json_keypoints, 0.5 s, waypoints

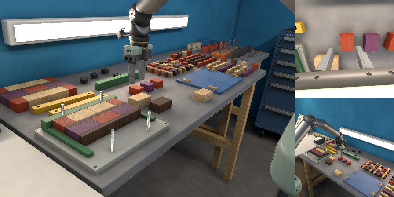R 644 -1 67, 0 0 -100, 6 -100 0, 49. Base. Camera 100 683 351, 54 -75 -38, -79 -60 7
{"arm": {"points": [644.4, -1.1, 187.0, 642.0, 33.6, 67.0, 646.2, -35.7, 67.0]}, "base": [0.0, 0.0, 0.000]}

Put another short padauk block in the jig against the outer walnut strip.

{"arm": {"points": [648.9, -7.8, 183.0, 648.0, 27.0, 63.0, 649.1, -42.5, 63.0]}}
